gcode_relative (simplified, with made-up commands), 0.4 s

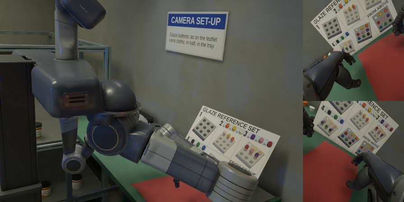R 424 -107 87, 4 8 -100, 100 -5 4, 58, tips 15 10 124, 24 83 125, 7 83 125, -10 40 66, -21 39 59. L 433 95 88, 3 -8 -100, -100 5 -3, 58, tips 15 -10 124, 24 -84 125, 6 -83 126, -10 -40 66, -21 -39 60. Base. Camera -198 -809 627, 52 81 -26, 85 -53 6

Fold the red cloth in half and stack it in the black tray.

T1 G91 G1 X0.0 Y0.0 Z0.0 A0.0 B0.0 C0.0 S58.0
T2 G91 G1 X0.0 Y0.0 Z0.0 A0.0 B0.0 C0.0 S57.9
M100 (base) -6.7 -31.6 -0.6
